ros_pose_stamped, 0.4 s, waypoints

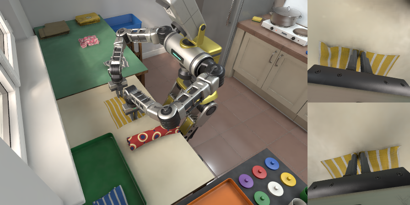R 392 -211 14, 0 0 -100, -100 -1 0, 11. L 389 11 14, 0 0 -100, 100 2 0, 11. Base. Camera 645 728 919, -33 -61 -72, -88 47 0
right_pose: {position: {x: 0.3922, y: -0.2105, z: 0.0137}, orientation: {x: -0.711, y: 0.703, z: 0.001, w: 0.001}}
right_gripper: {position: 0.0111}
left_pose: {position: {x: 0.3889, y: 0.0110, z: 0.0138}, orientation: {x: -0.700, y: -0.714, z: -0.001, w: 0.001}}
left_gripper: {position: 0.0114}
base: {forward: 0.0000, left: 0.0000, turn_left: 0.000}

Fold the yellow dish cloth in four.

right_pose: {position: {x: 0.3920, y: -0.2081, z: 0.0118}, orientation: {x: -0.711, y: 0.703, z: 0.001, w: 0.001}}
right_gripper: {position: 0.0051}
left_pose: {position: {x: 0.3891, y: 0.0139, z: 0.0118}, orientation: {x: -0.700, y: -0.714, z: 0.001, w: 0.005}}
left_gripper: {position: 0.0054}
base: {forward: 0.0001, left: 0.0001, turn_left: 0.000}
